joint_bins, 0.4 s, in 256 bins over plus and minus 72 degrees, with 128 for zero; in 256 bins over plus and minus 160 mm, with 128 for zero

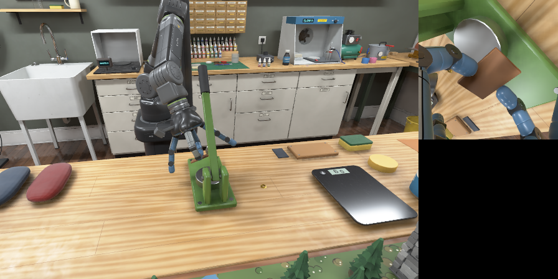R joints -57 23 -56 109 -122 -42 -25, 560 150 74, 42 32 -85, -91 19 -38, 34, tips 0 -26 132, 94 0 143, 0 24 132, -104 0 138. Camera 1131 76 456, -86 15 -49, 17 99 0

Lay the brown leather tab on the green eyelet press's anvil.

135 138 134 119 134 126 127 33 128 128 128 128 128 128 128 128 128 128 128 128
